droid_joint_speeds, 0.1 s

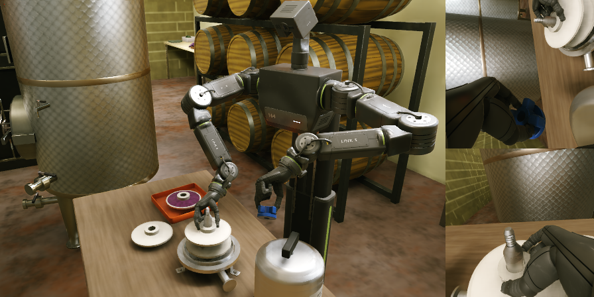R joints 89 6 -138 92 11 -58 -169, 572 31 143, 40 61 -68, 84 -54 1, 32, tips 13 8 105, 12 68 105, 5 38 53, -9 36 47, -18 35 43. L joints 81 68 -92 118 36 -44 2, 569 263 303, 58 39 -71, -56 83 0, 14, tips 13 -19 104, 13 -54 105, 5 -38 53, -9 -36 47, -19 -35 43. Torso joints 926. Camera 1203 744 802, -65 -66 -38, -71 71 -1

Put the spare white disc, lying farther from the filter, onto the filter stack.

[0.02, 0.01, 0.00, 0.03, 0.01, 0.00, -0.01, 0.61, -0.003, -0.044, -0.001, -0.005, 0.040, 0.000, 0.000, 0.000, 0.000, 0.000, 0.000, 0.000, 0.000, 0.000, 0.000, 0.01, -0.01, -0.01, -0.02, 0.01, 0.01, 0.00, 1.00, 0.000, 0.000, 0.000, 0.000, 0.000, 0.000, 0.000, 0.000, 0.000, 0.000, 0.000, 0.000, 0.000, 0.000, 0.000, 0.000]
